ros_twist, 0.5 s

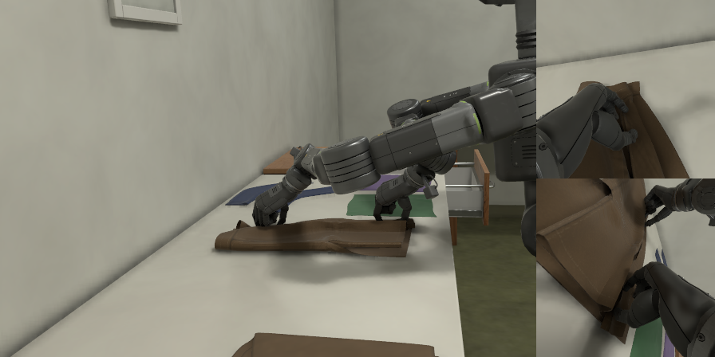R 340 14 804, 12 -42 -90, 96 29 0, 21, tips 15 22 124, 15 72 125, 6 43 74, -10 40 66, -22 39 59. L 636 135 804, 21 -27 -94, -79 -61 0, 21, tips 15 -22 124, 16 -72 125, 6 -44 75, -10 -40 66, -22 -39 60. Base. Camera -37 1315 1227, 48 -85 -21, -88 -48 -7

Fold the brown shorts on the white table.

right_twist: {linear: {x: 0.001, y: 0.000, z: -0.009}, angular: {x: 0.00, y: 0.00, z: 0.00}}
right_gripper: {position: 0.020}
right_thumb: {thumb_x: 0.000, thumb_y: 0.000, thumb_z: 0.000}
right_index: {index_x: 0.000, index_y: 0.000, index_z: 0.000}
right_middle: {middle_x: 0.000, middle_y: 0.000, middle_z: 0.000}
right_ring: {ring_x: 0.000, ring_y: 0.000, ring_z: 0.000}
right_little: {little_x: 0.000, little_y: 0.000, little_z: 0.000}
left_twist: {linear: {x: -0.001, y: -0.001, z: -0.010}, angular: {x: 0.00, y: 0.00, z: 0.00}}
left_gripper: {position: 0.021}
left_thumb: {thumb_x: 0.000, thumb_y: 0.000, thumb_z: 0.000}
left_index: {index_x: 0.000, index_y: 0.000, index_z: 0.000}
left_middle: {middle_x: 0.000, middle_y: 0.000, middle_z: 0.000}
left_ring: {ring_x: 0.000, ring_y: 0.000, ring_z: 0.000}
left_little: {little_x: 0.000, little_y: 0.000, little_z: 0.000}
cmd_vel: {linear: {x: 0.000, y: 0.000}, angular: {z: 0.000}}
